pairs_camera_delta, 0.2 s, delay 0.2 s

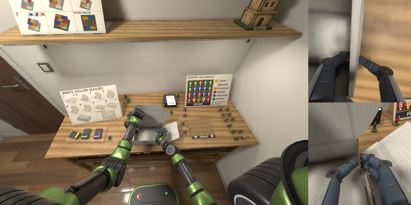R 62 221 931, 7 -34 94, 100 7 -5, 0, tips 0 -7 144, 12 7 146, -12 6 145. L -164 235 932, 7 68 73, -100 8 2, 3, tips 0 4 142, 12 -17 144, -12 -17 144. Base. Head -5 50. Camera 894, 0 -65 -76

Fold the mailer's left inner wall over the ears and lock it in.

R: position x=-2 y=+7 z=+4 rotation rx=+1.1 ry=+0.1 rz=+0.0 grip=+3 thumb thumb_x=+0 thumb_y=-4 thumb_z=+0 index index_x=+0 index_y=+4 index_z=+0 middle middle_x=+0 middle_y=+4 middle_z=+0 | L: position x=+4 y=-1 z=+0 rotation rx=+0.0 ry=+0.2 rz=+0.0 grip=-3 thumb thumb_x=+0 thumb_y=-22 thumb_z=-13 index index_x=+0 index_y=+13 index_z=-4 middle middle_x=+0 middle_y=+13 middle_z=-5 | base forward=+0 left=+0 turn_left=+0.0
